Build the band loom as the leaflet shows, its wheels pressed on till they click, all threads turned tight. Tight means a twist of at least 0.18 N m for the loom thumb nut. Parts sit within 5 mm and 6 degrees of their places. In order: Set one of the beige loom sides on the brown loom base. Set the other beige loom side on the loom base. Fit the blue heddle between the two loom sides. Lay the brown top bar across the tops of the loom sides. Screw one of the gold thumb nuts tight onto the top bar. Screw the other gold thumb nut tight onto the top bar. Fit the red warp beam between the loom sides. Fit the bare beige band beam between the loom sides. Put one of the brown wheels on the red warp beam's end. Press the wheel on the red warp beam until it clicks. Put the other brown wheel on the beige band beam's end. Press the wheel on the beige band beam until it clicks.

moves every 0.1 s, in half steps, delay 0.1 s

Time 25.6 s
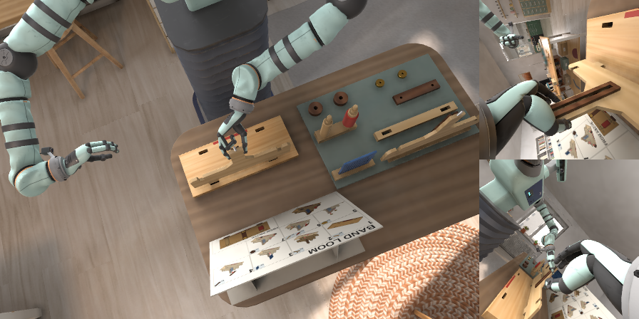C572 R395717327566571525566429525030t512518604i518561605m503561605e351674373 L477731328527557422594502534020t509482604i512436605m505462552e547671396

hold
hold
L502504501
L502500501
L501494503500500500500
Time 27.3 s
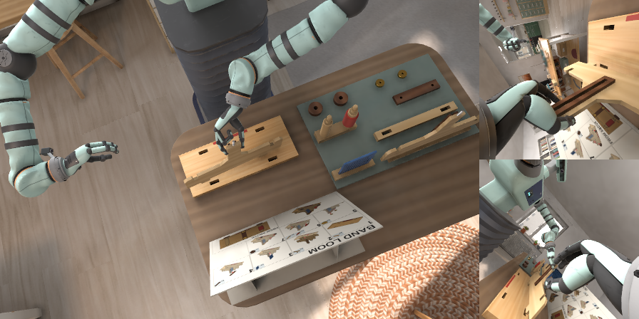C572 R395717327566571525566429525030t512518604i518561605m503561605e350674374 L476728330528555421595498532019t517481604i511436605m505462552e547668396

L511506498505512489500
L507504500504508493500
L503504502
L505500492508500503500
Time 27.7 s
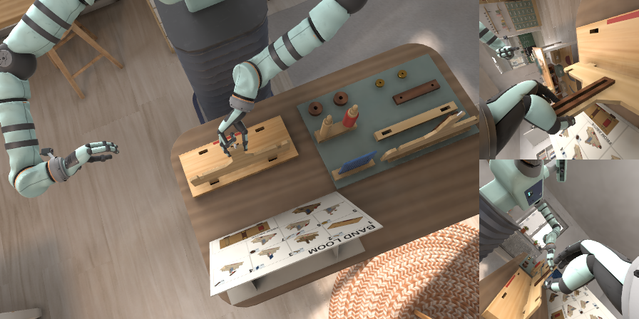C572 R395717327566570525566429525030t512518604i518561605m503561605e350674374 L478730329526555421596490525019t517481604i511436605m505462552e546663395

L510498480516500505500t500459479i509546475
L512500474517500506500
L513500473517500506500
L513500473517500506500
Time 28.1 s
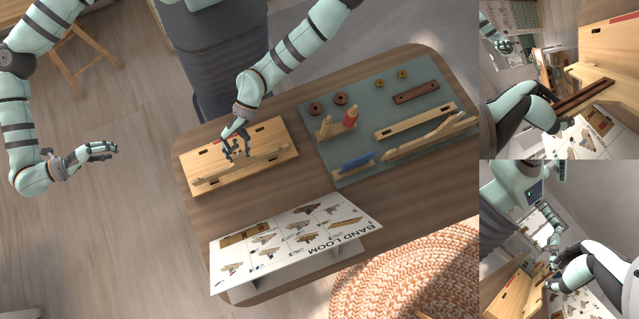C572 R395717327566571525566429525030t512518604i518561605m503561605e350674374 L480731324524564427597491524019t515481604i511436605m505462552e544659393

L514502471517500506500
L513502473516500505500
L511502476512500503500
L510500480508500503500
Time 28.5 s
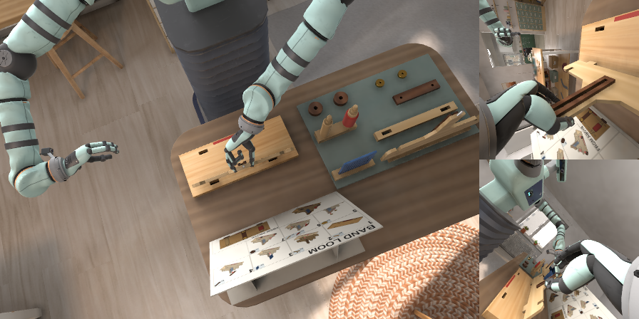C572 R395717327566571525566429525030t512518604i518561605m503561605e350674374 L482732318521574436597493523019t515481604i511436605m505462552e539654391

L509498487504500500500t501460480
hold
L502496501
hold
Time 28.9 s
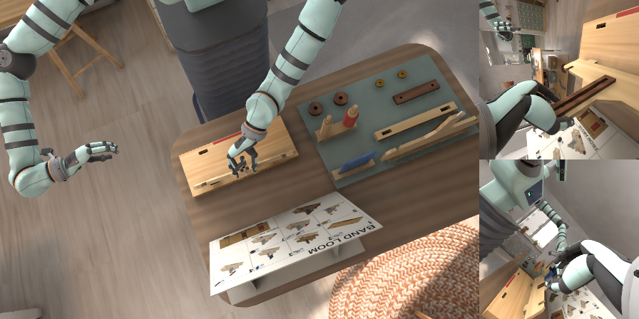C572 R395717327566571525566429525030t512518604i518561605m503561605e350674374 L483733315520576438597493523019t515481604i512436605m505462552e535652390

hold
L499498509494496498500
L497496512488492497500
L500496507492492497500
L504498500t500460480i508547474
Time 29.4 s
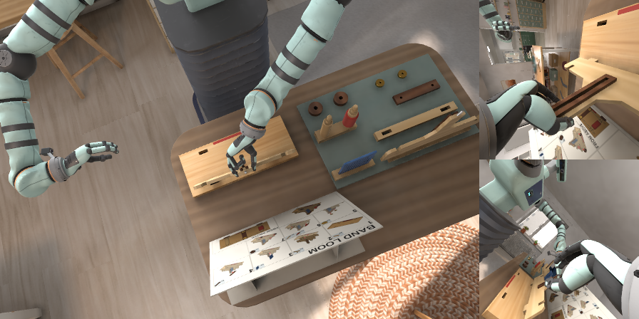C572 R395717327566570525566429525030t512518604i518561605m503561605e350674374 L483732316523573435596493526019t514481604i512436605m505462552e538655391

L501498498
hold
hold
L502498504
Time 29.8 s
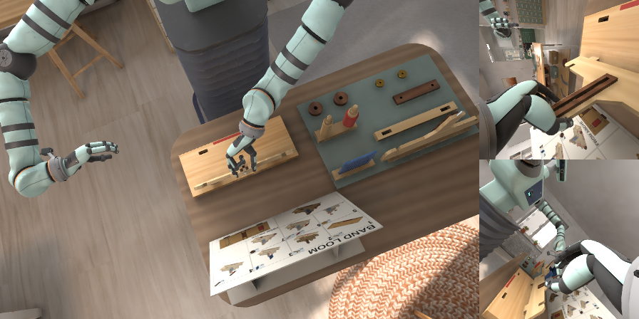C572 R395717327566570525566429525030t512518604i518561605m503561605e350674374 L483732315524572435596493528019t513481604i512436605m505462552e538656391

hold
L502496504
L502492504
L500488507497500498500
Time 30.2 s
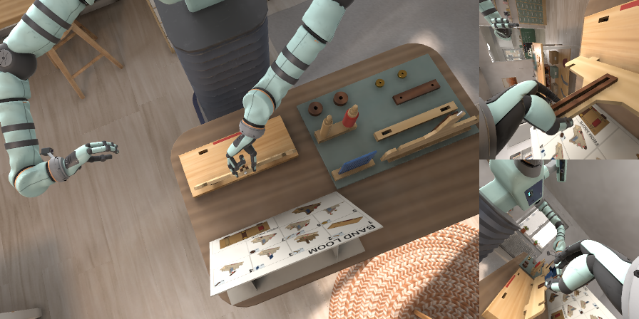C572 R395717327566571525566429525030t512518604i518561605m503561605e350674374 L483732315524572435596494528019t513481604i513436605m505462552e538656391

L497486515493500496500
L495488523489500495500
L492492528484500495500
L491494532483500494500
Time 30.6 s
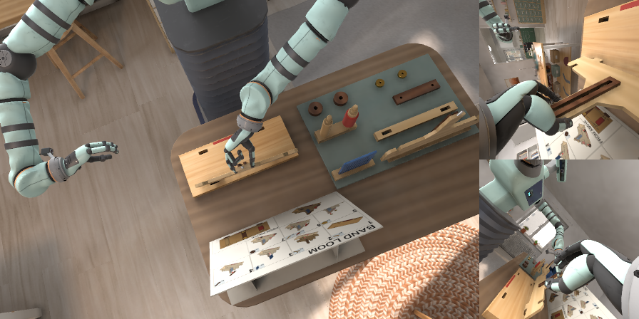C572 R395717327566570525566429525030t512518604i518561605m503561605e350674374 L482730318525567430596493528019t511481604i513435605m505462552e541657392

L490494534480498494500
L488496533480498494500
L488496533481500493500e506528506
L489496531483500494500e501524506
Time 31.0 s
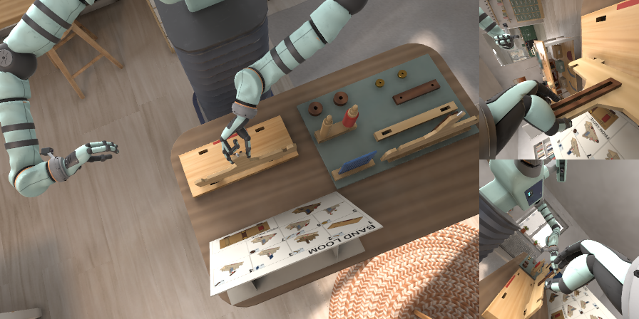C572 R395717327566571525566429525030t512518604i518561605m503561605e350674374 L480729325529555422595494530019t511481604i513435605m505462552e546665395

L491496530483498494500e501526506
L492496523486498496500t506460480
L496498517492500497500
L499496509
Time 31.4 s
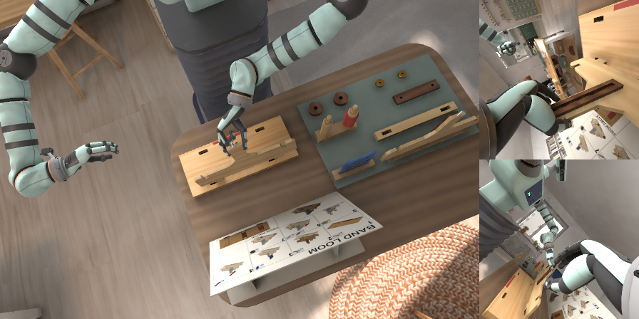C572 R395717327566570525566429525030t512518604i518561605m503561605e350674374 L478728330531545416595495532019t510481604i514435605m505462552e547670396

hold
hold
L498504511495496511500
L496512517491494521500
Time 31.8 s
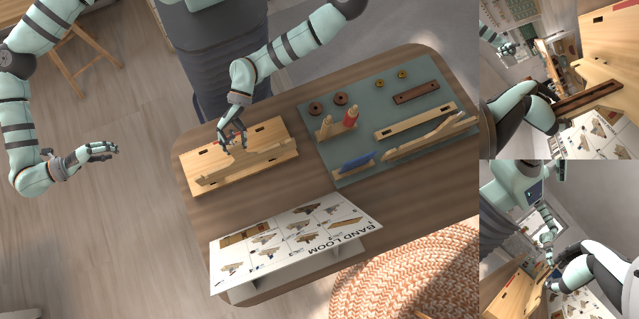C572 R395717327566570525566429525030t512518604i518561605m503561605e350674374 L477728330531544416595496532019t510481604i514436605m505462552e547671396

L497512515
L501508506500500504500t509460481i507547475
L506504487508500505500
L510500473519500507500
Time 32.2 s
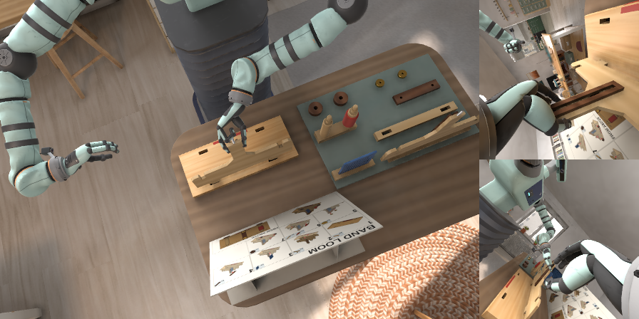C572 R395717327566571525566429525030t512518604i518561605m503561605e350674374 L477731332529545416594505535019t510481604i513436605m505462552e549679399

L514498466523500508500e494456484
L516498468523500508500e491456485
L516498468521500509500e490462486
L516500468519500507500e485468486
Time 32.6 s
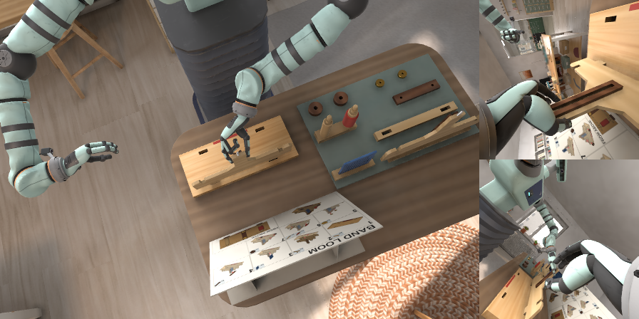C572 R395717327566570525566429525030t512518604i518561605m503561605e350674373 L480732324526560424593504535019t510481604i512436605m505462552e548671397

L515502469517500506500e481472488
L514498471515500507500t508459480e480474487
L511498479511500505500
L507496485
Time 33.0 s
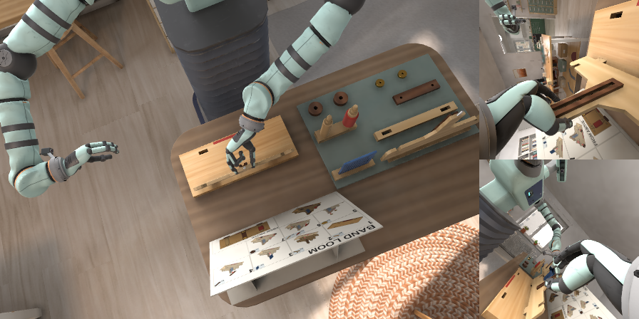C572 R395717327566571525566429525030t512518604i518561605m503561605e350674374 L483733317522571433593505536020t511481604i513436605m505462552e544664394

L504494493502500501500
hold
hold
L499494509496500500500
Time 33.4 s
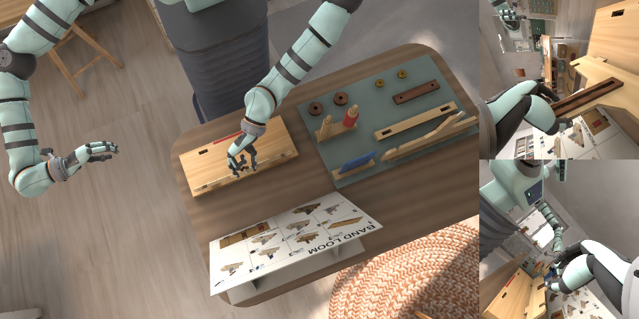C572 R395717327566571525566429525030t512518604i518561605m503561605e350674374 L483733316522572434593504536020t512481604i513436605m505462552e543663393

L496494514491500496500
L495494518487500494500
L494496525485500493500
L491496530484500495500
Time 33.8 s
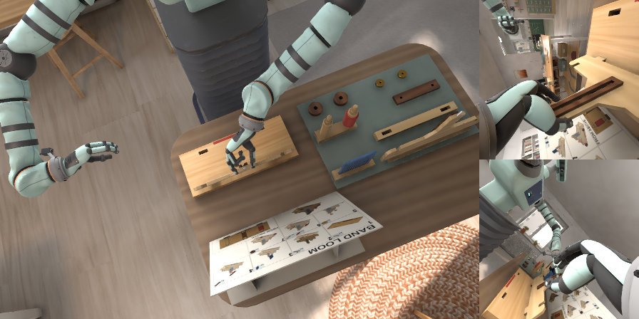C572 R395717327566570525566429525030t512518604i518561605m503561605e350674374 L482733318524566429594504535020t512481604i513436605m505462552e545665394

L491498532482500495500
L489500531480498494500
L489502531483498494500
L492504528484500495500
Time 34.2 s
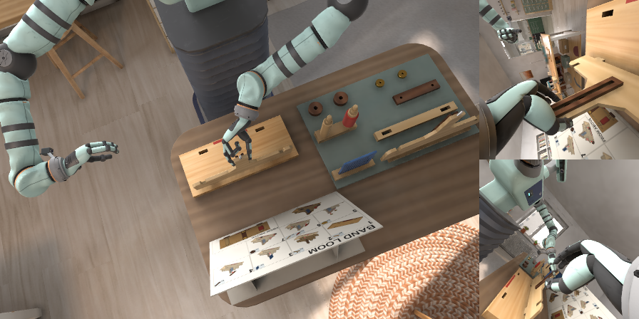C572 R395717327566571525566429525030t512518604i518561605m503561605e350674374 L480733324527555421594504535020t512481604i513436605m505462552e548673397

L492506523486500496500
L494506517489500498500
L497506512494500498500
hold
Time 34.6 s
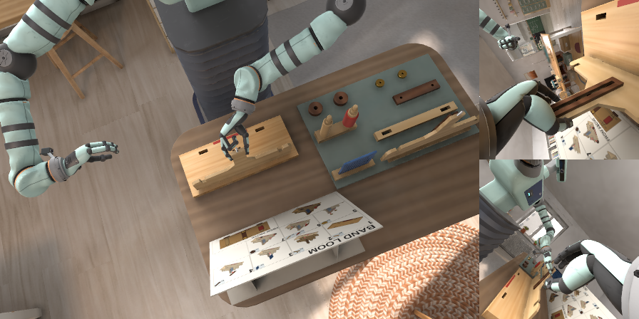C572 R395717327566570525566429525030t512518604i518561605m503561605e350674374 L478734328529547416594504534020t512481604i513436605m505462552e548680399

Lt508459479i508546475
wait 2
L503498502497500501500t504477493i503527492
Lt499500500i500500501
Lt500501500i500499500
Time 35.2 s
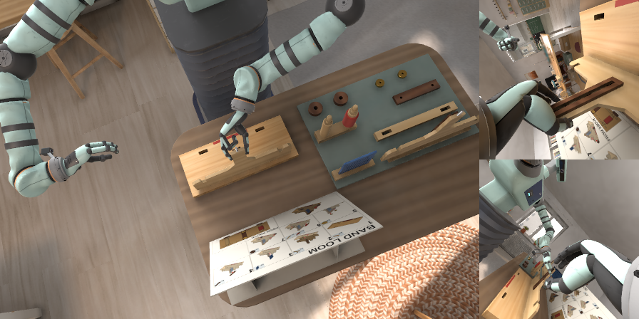C572 R395717327566570525566429525030t512518604i518561605m503561605e350674374 L478735328529546416594504534020t512482604i513436605m505462552e548681400

L500496504t500501500i500498500
L497492512t501501500i500499500e498492496
L495486523502500501500t501502500i501498500e501490498
L491476537501496503500t501511500i500491500m500501504e505500503
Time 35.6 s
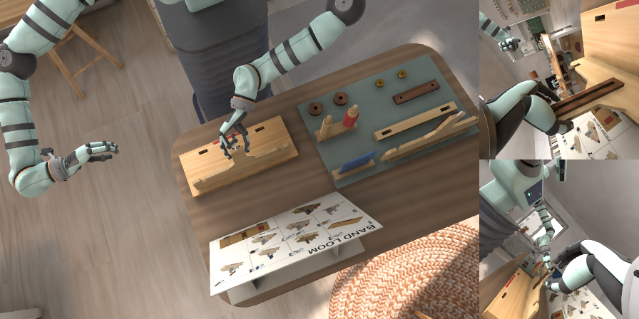C572 R395717327566571525566429525030t512518604i518561605m503561605e350674374 L478734330529546416594504534024t512484604i513433605m505462552e548680400

L485466550498490506500t501515500i500486500m500502506e505514508
L486462555494480513500m500501507e501538517
L494458553490468520500i500494500m500500505e494558525
L506454547488460523500i500501500m500499504
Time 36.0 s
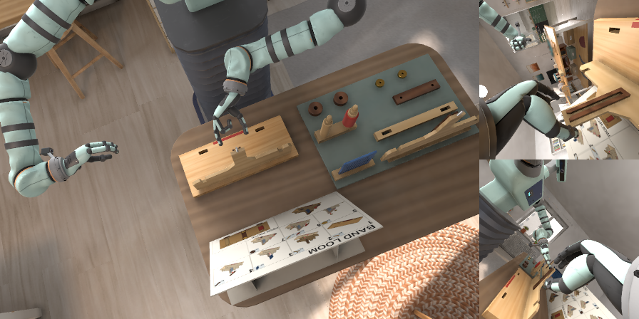C572 R395717327566570525566429525030t512518604i518561605m503561605e350674374 L475727340535546419589512545043t513498604i513420605m505464558e550684402

L518452542487454527500t500501500i500503500m500500503
L533450538483452530500
L547450535482452529500
L560450532482452529500e485562550
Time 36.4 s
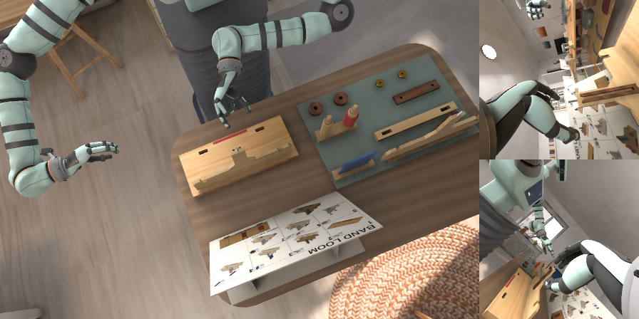C572 R395717327566570525566429525030t512518604i518561605m503561605e350674373 L481717349551548429564534569044t513500604i513422605m505464562e547700411

L573450528482452529500e487552546
L584450525480452528500e491546547
L592452523478452526500e494538546
L601452520477454528500e499530542
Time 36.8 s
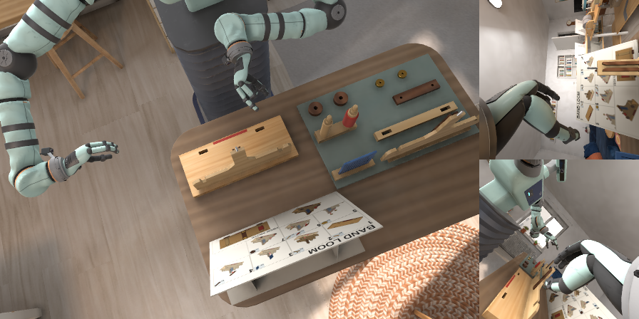C572 R395717327566570525566429525030t512518604i518561605m503561605e350674373 L498707355563553442527554579044t513499604i513422605m505464562e545712422

L608454517478454531500e504524538
L616458513478454531500e506518535
L621458511476456530500e508514531
L627464510476458530500e510510528
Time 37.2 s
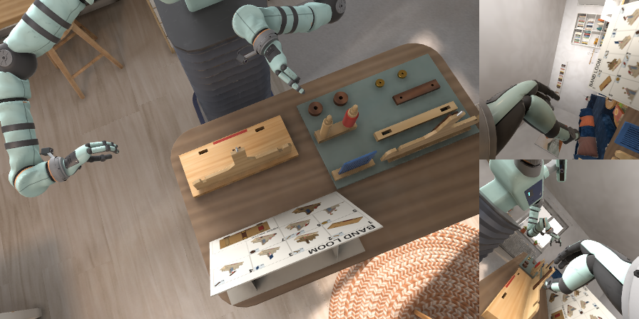C572 R395717327566570525566429525030t512518604i518561605m503561605e350674373 L522697359567560456486568572044t513499604i513422605m505464562e546718431

L631468508477458533500e510506521
L632472506477460533500e510502514
L633478504477460533500e509500508
L632486502476460534500e506498502
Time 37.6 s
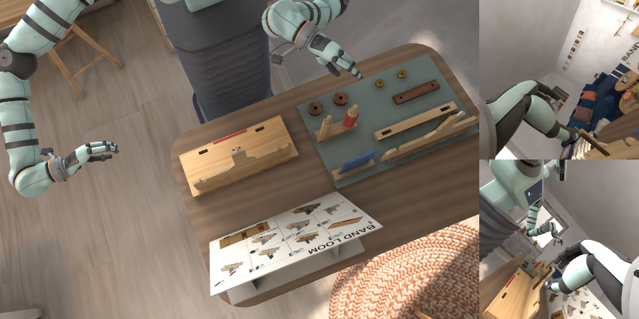C572 R395717327566570525566429525030t512518604i518561605m503561605e350674373 L550692360562570464449570550044t513499604i513422605m505464562e549719436

L633492500475462536500e504494493
L633498497476462537500e504490486
L628506497476462537500e504486479
L623518494478464538500e505482474
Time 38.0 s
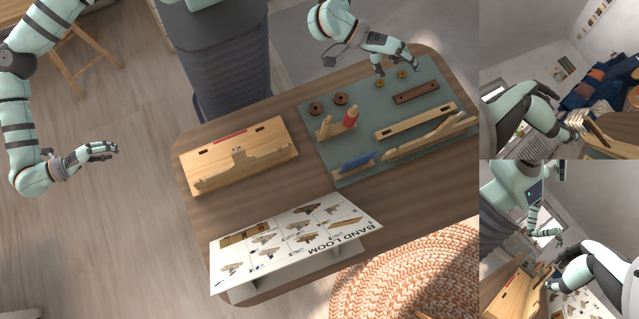C572 R395717327566570525566429525030t512518604i518561605m503561605e350674373 L579691360550580468421558519044t513499604i513422605m505464562e550718435

L619528493480464539500e506480468
L610538492478464541500e507476467
L601548491478466541500
L589556491481468540500
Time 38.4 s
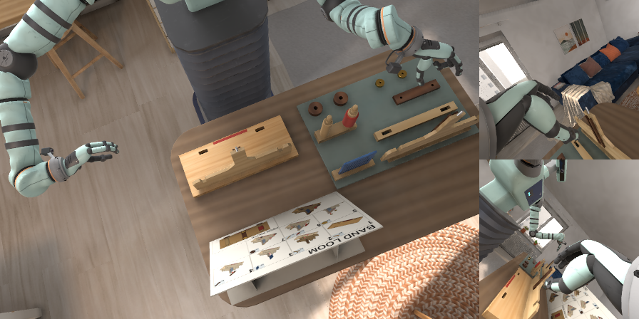C572 R395717327566571525566429525030t512518604i518561605m503561605e350674373 L603699357533588466406531488044t513499604i513422605m505464562e551714428

L576564489483470537500
L556564486486476529500
L537556486491484521500
L523538491495492511500
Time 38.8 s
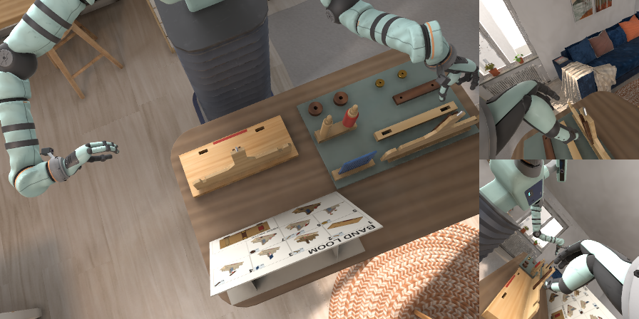C572 R395717327566571525566429525030t512518604i518561605m503561605e350674374 L617713354517591462406504467044t513499604i513422605m505464562e553708422

L510522495
L503508499
hold
L501498503
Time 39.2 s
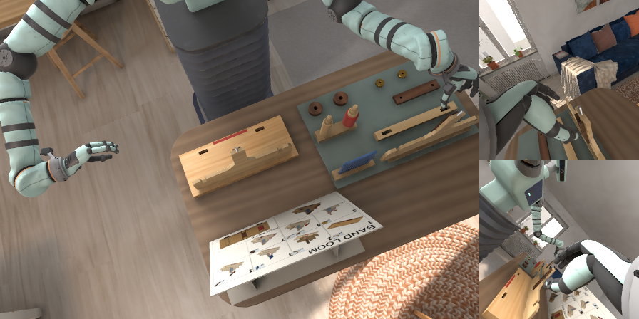C572 R395717327566571525566429525030t512518604i518561605m503561605e350674374 L619718353515591461406500465044t513499604i513422605m505464562e554706421

hold
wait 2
L501506498t500495500i500504500
L503514492
L503526485t500495500i500504500e508492498
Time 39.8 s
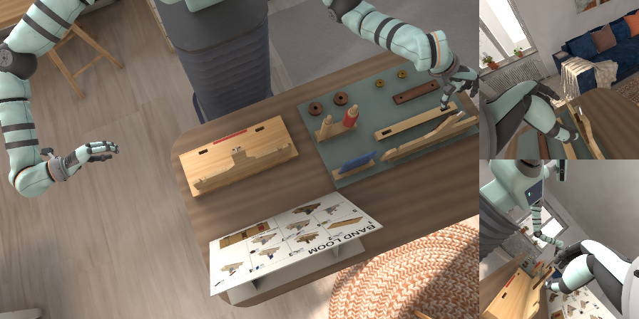C572 R395717327566571525566429525030t512518604i518561605m503561605e350674374 L619719352515591461406500465043t513499604i513423605m505464562e554706421

L505536482t501490500i501510500m500500499e508490498
L506540483t500499500i500501500m500500501e506490494
L507538485t500491500i500509500m500500499e506490494
L505530489t500503500i500496500m500500501
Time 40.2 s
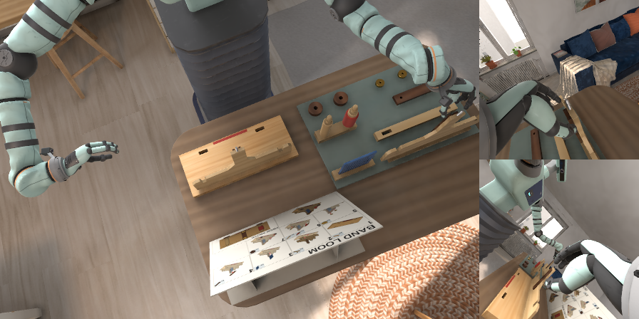C572 R395717327566571525566429525030t512518604i518561605m503561605e350674373 L620726348515591461406501465031t513491604i513431606m505464562e556704421

L503518495t500503500i500497500
L501506498
hold
L501496503
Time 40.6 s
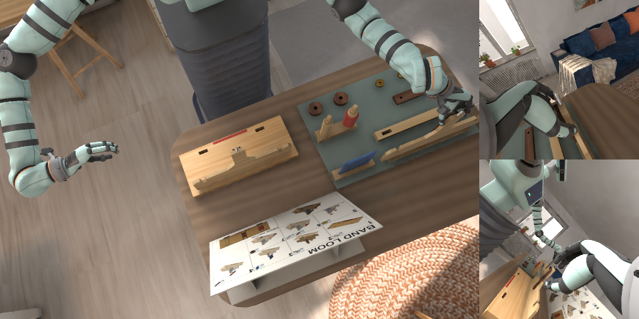C572 R395717327566571525566429525030t512518604i518561605m503561605e350674374 L621732346515591461406501465034t513493604i513428606m505464563e556703420

hold
Lt500497500i500502500
Lt500494500i500504500
hold
Lt500495500i500504500
Lt500496500i500504500
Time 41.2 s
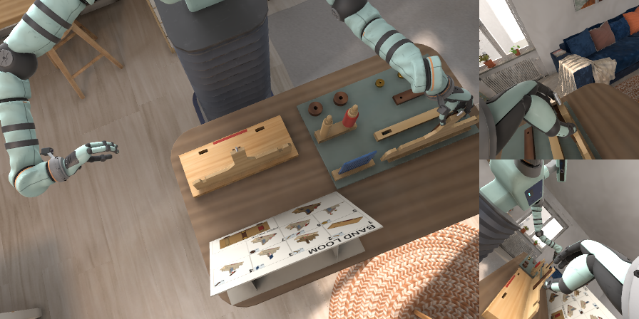C572 R395717327566571525566429525030t512518604i518561605m503561605e350674374 L621731346515591461406500465030t513489604i513431606m505464563e556703420

Lt500496500i500505500
Lt500501500i500505500
Li500506500
Li500506500
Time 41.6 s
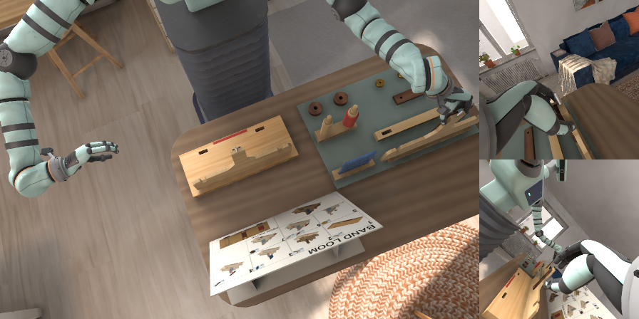C572 R395717327566570525566429525030t512518604i518561605m503561605e350674374 L621731346515591461406500465025t513487605i513436606m505464563e556703420

Lt500491499i500509498m500500499
Lt502472494i503525492m500500498
Lt504457483i506538481m500500497
Lt505454479i507541477
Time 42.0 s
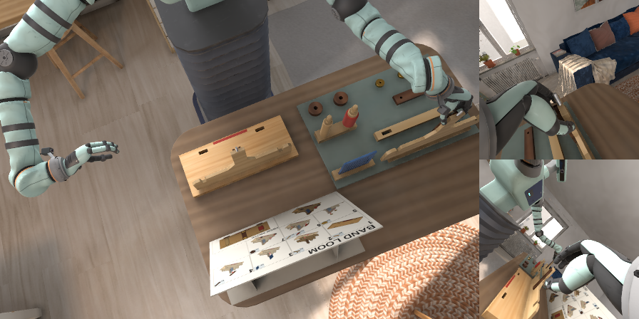C572 R395717327566571525566429525030t512518604i518561605m503561605e350674374 L621732346515591461406500465022t513486604i513440605m505464561e556703420

Lt506454478i508542476m500500497
Li507543475m500500497
Lt505455478
Li508544475m500500497
hold
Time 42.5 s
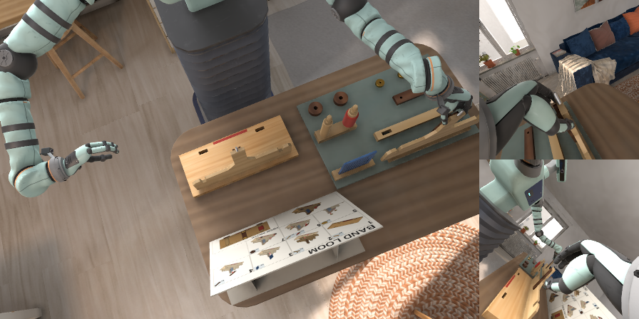C572 R395717327566570525566429525030t512518604i518561605m503561605e350674374 L621731346515591461406500465020t513484604i513439605m505464557e556703420

L501490503
L502480504m500500498
L504466505500504500500
L503452507500512500500
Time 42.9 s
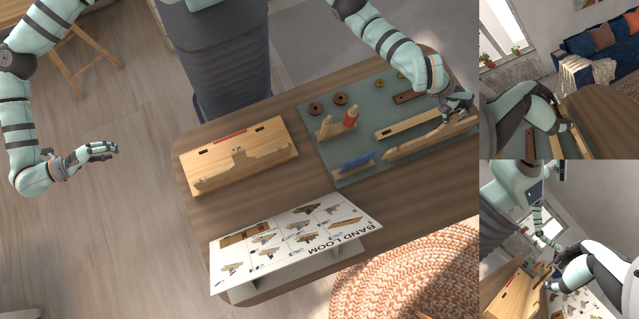C572 R395717327566571525566429525030t512518604i518561605m503561605e350674374 L621729346515591461406500465020t512483604i512438605m505464555e556703420

L504438512500524500500t506457479m500499498
L505430518500536500500
L501426520500546500500
L495426523499554502500e533496533
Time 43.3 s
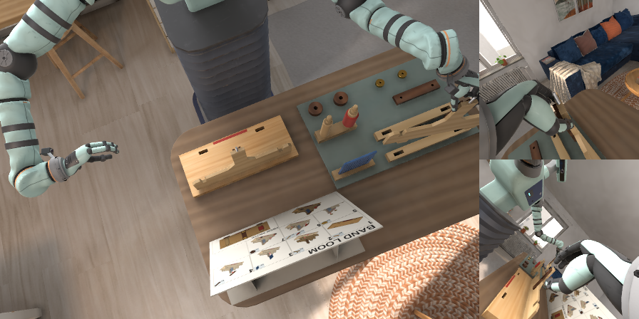C572 R395717327566570525566429525030t512518604i518561605m503561605e350674374 L622716348506591459401500487020t512483604i512438605m505463553e559703423

L487428525499556502500
L475430524500556500500
L462432526500556500500
L453434525499558502500
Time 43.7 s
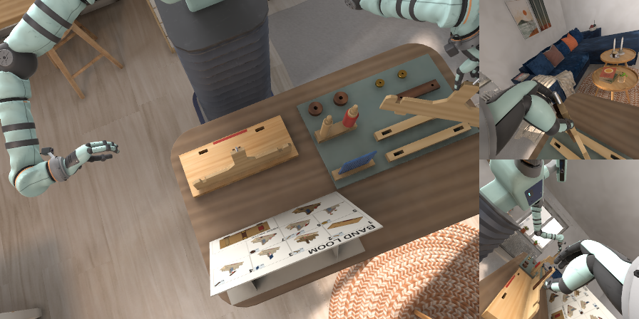C572 R395717327566571525566429525030t512518604i518561605m503561605e350674374 L617701353488591460404501529020t513483604i512438605m505463553e565703429

L443436525499558502500
L434438524499556502500
L428444523501556503500e510484495
L419446522502558501500
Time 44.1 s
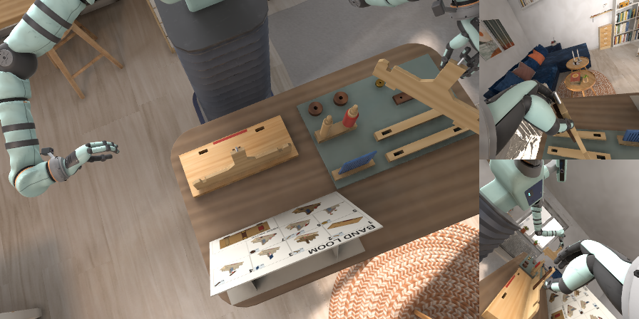C572 R395717327566571525566429525030t512518604i518561605m503561605e350674373 L603687358473591468426501567020t513483604i512438605m505463553e566701429

L412450522502558501500
L408456522501558503500
L403460518501558503500e530476519
L398464518501558503500e534470522
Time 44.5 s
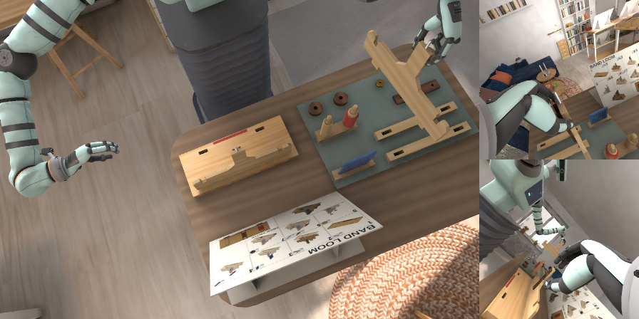C572 R395717327566571525566429525030t512518604i518561605m503561605e350674373 L582678362463591483461501592020t513483604i512438605m505463553e570698430

L392472516502558504500e521474509
L391478513502556504500e506480490
L386482510501556503500e495486478
L383488508501558503500e487492468
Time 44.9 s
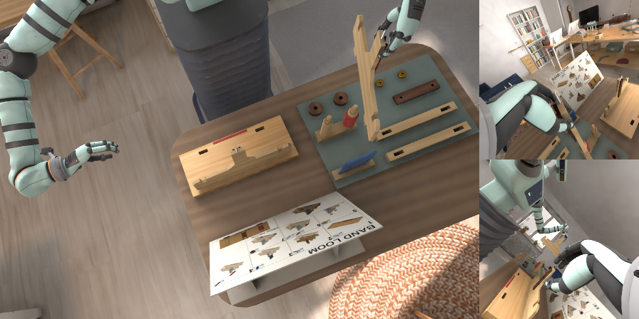C572 R395717327566571525566429525030t512518604i518561605m503561605e350674373 L558673366460591501504500600020t513483604i512438605m505463553e575692432

L382496505502558504500e477496459
L382504503502556504500e475496458
L384508499501556503500e469496456
L385516497501556503500e454504449
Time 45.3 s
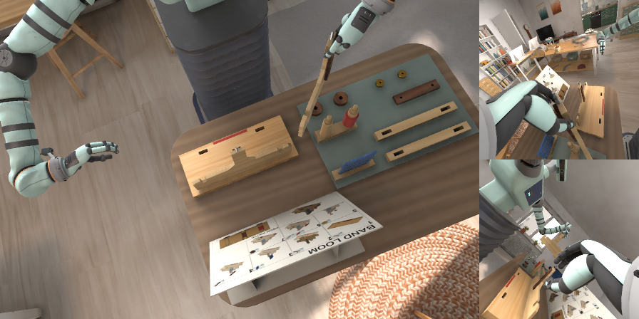C572 R395717327566571525566429525030t512518604i518561605m503561605e350674373 L532673367464591519546500589020t513483604i512438605m505463553e571691424

L386526493501556503500e439512444
L386534489501556503500e429514445
L390542486502554501500e432508451
L397550483502548501500
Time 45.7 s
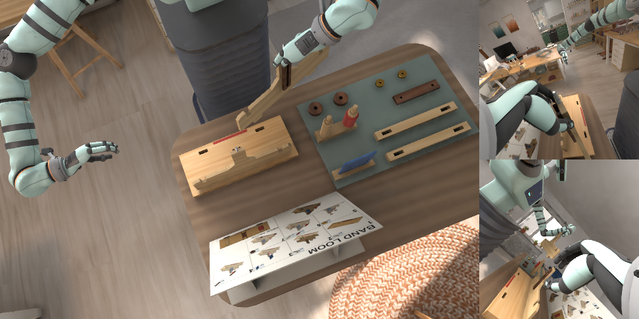C572 R395717327566571525566429525030t512518604i518561605m503561605e350674374 L508680365475591533579500561020t513483604i512438605m505463553e559692413

L403558481499538502500
L408564477499528502500e423520472
L415572474500516500500e443512482
L424576470500506500500e460506488
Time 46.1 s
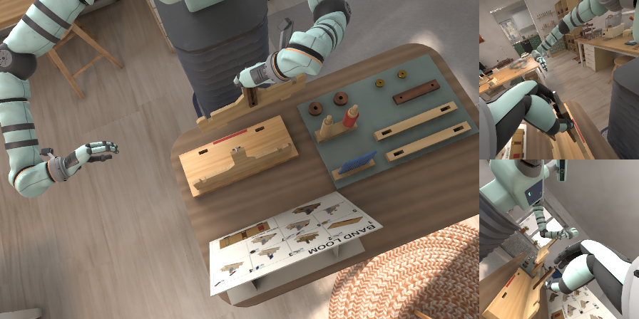C572 R395717327566571525566429525030t512518604i518561605m503561605e350674374 L487694360484591539593500537020t513483604i512438605m505463553e543695405

L434580469e468504491
L444580469e470502491
L456576472e475498491
L469568478e481498493
